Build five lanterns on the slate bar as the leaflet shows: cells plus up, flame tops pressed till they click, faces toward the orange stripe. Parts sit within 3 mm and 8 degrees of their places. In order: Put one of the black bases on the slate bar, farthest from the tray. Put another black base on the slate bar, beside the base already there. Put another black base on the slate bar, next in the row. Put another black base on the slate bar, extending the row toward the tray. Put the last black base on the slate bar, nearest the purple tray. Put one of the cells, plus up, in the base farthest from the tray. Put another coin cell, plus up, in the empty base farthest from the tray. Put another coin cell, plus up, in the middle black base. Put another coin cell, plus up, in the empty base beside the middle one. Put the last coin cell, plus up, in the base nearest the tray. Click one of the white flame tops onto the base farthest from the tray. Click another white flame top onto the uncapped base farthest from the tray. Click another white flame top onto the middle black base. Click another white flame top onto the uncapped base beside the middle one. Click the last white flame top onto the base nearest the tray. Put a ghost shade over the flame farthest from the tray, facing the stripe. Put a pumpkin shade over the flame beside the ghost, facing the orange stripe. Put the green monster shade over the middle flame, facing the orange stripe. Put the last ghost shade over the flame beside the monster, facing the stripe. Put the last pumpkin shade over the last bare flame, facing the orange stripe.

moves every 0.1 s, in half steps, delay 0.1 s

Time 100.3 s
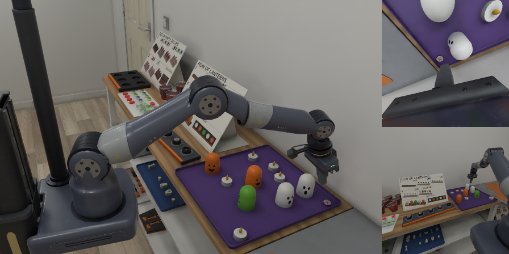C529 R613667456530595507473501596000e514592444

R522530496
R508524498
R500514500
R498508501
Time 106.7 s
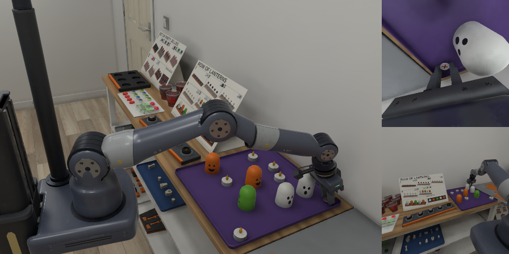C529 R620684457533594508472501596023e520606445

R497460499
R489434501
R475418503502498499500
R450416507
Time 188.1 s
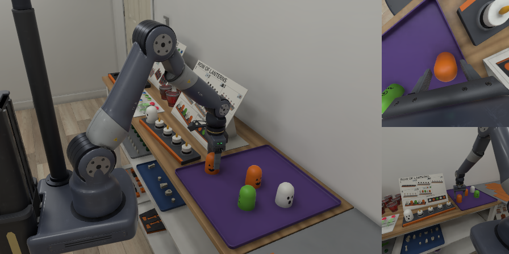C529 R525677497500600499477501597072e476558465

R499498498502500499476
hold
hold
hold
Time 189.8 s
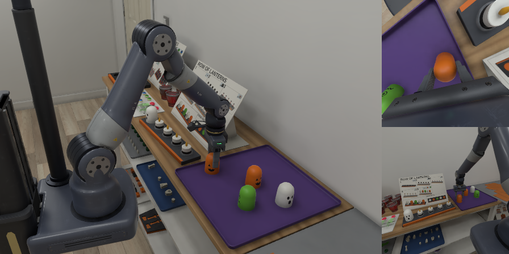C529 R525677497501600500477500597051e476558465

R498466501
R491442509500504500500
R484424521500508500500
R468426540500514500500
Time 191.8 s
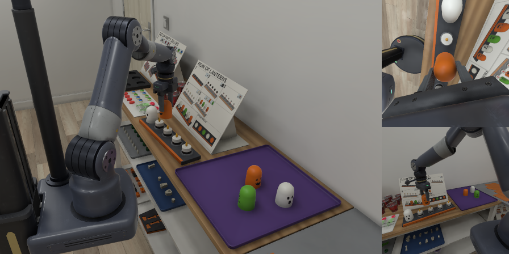C529 R475653562501600499555500584051e450560490

R472512534
R482512522501500502500
R490512512
R495510504
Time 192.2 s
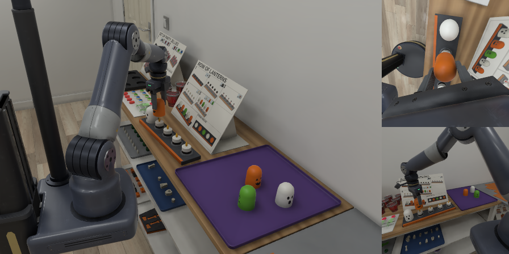C529 R468656571501600500557500582051e448566497

R497506499
R499502498
hold
R501500497
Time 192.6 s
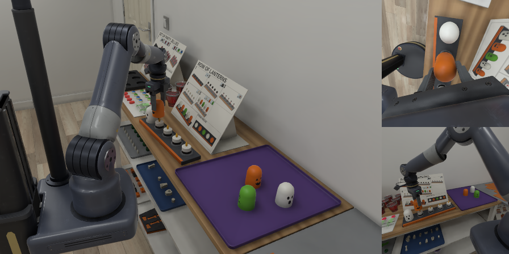C529 R467658572501600500557500582051e448566497

hold
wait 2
R503512496
R505528496
R503542496
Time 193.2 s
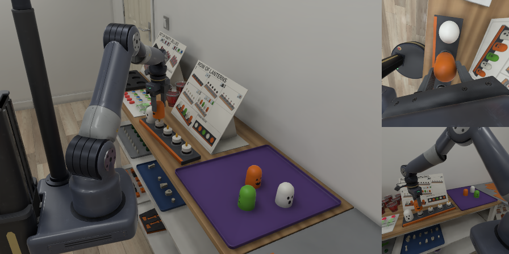C529 R468660572501600500557500582051e448566497

R501550497
R501548497
R501542497
R499528498
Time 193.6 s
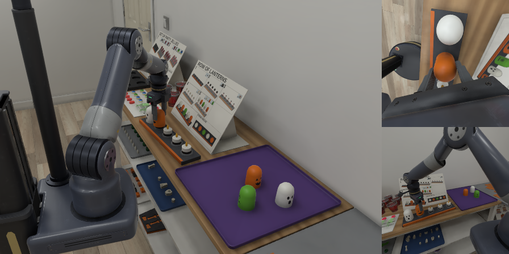C529 R468671572501600500557500582051e450570501

R499518498
hold
hold
R499500498500500500510
hold
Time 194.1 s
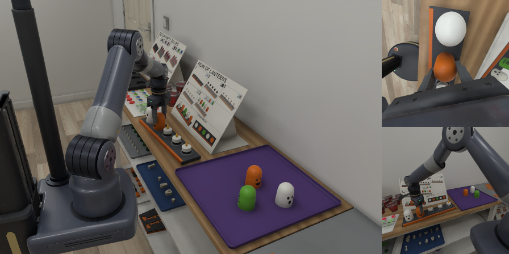C529 R468674572501600500557500582051e450571502

hold
R501498497
hold
hold
hold
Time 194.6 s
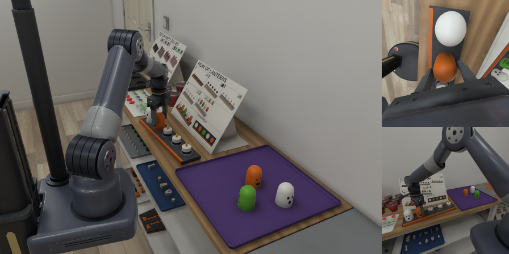C529 R468674572501600500557500582061e450571502

R499482498
R500464496
R510446484
R524438466
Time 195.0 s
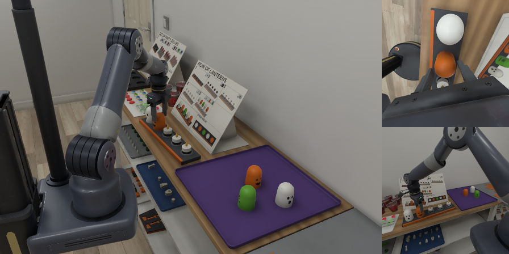C529 R468669571501600500557500582061e450570501

R539444443500498500500
R548458425
R554474416500496500500
R557486412500496500511
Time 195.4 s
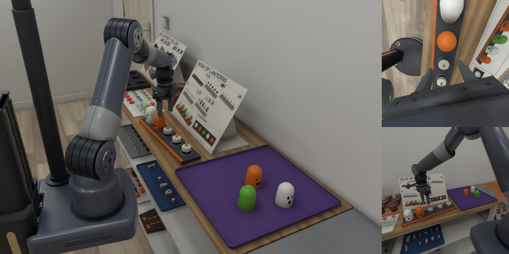C529 R479658555500600500555499583061e452559487

R559494411498496501500
R559496411497494499500
R557498412499494498500
R557498412500496500500
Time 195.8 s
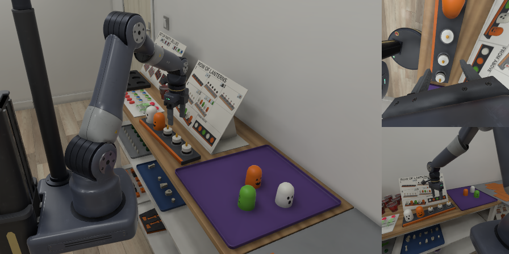C529 R490657539500600500552500585072e455555478

R559498411500496500500
R559498411499496498500
R559498411499496498500
R557500412500496500500
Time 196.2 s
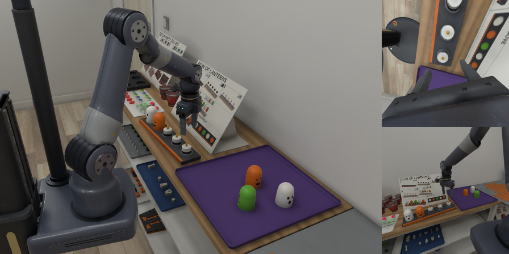C529 R504657517501600500549500587072e459550466

R557500412498496501500
R559500411497496499500
R559500411499494498500
R557500412
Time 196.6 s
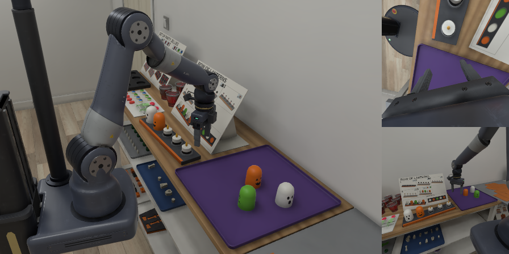C529 R515658500500600499546500589072e462549460

R558500414500496500500
R560502413500496500500
R560504413499496498500
R558506414497496499500
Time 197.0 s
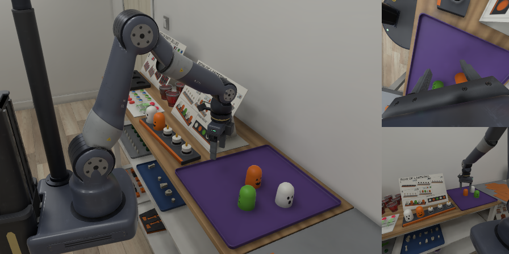C529 R528658481500600500543500590072e466550454

R559508411497496499500
R558510414499496498500
R555512417
R552514424500498500500
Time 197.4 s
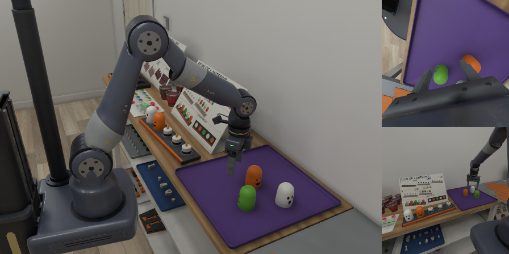C529 R541660463500600499541500591072e474552448

R539518439
R527518456
R515518475
R507516488
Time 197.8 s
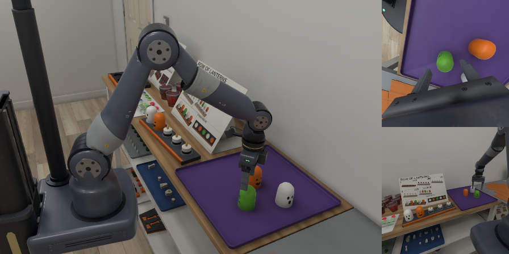C529 R549664451500600500540500592072e481556443

R502512495
R501508497
hold
hold
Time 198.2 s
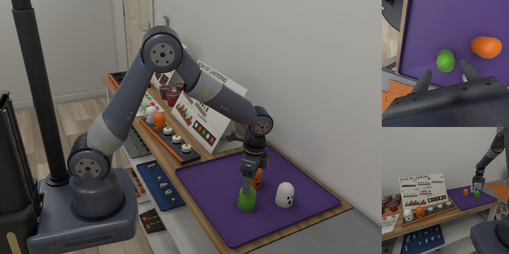C529 R550667450500600499540501592072e483557443

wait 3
R500514500
R500530500
R500540500
R500540500
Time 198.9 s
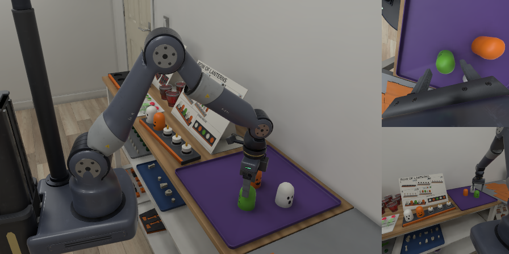C529 R550670450500600499540501592072e485559443

R499532498
R499518498
hold
hold
